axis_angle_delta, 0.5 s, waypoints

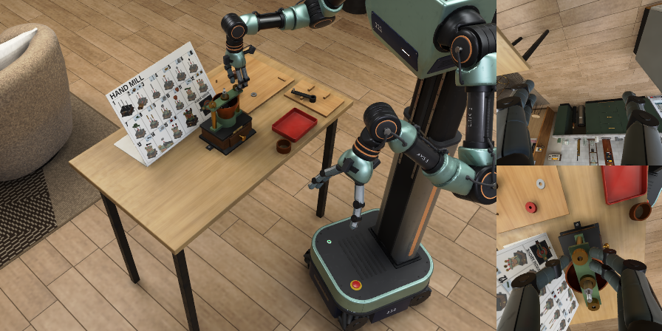R 438 -438 217, 0 0 -100, -25 97 0, 30, tips 0 -24 145, 12 23 146, -12 22 147. L 470 333 410, 44 8 -89, -18 98 0, 126, tips 0 75 145, 12 -74 147, -12 -74 147. Base. Camera 937 993 1382, -24 -64 -73, -93 37 -2

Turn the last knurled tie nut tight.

right position: 0.2 0.0 -1.0; rotation: 0.00 0.00 1.00 60.5; gripper: 1.9; thumb: 0.0 0.5 0.0; index: 0.0 -0.4 0.0; middle: 0.0 -0.5 0.0
left position: 0.0 0.0 0.0; rotation: -0.69 0.73 0.02 0.1
base: 0.0 0.0 0.0
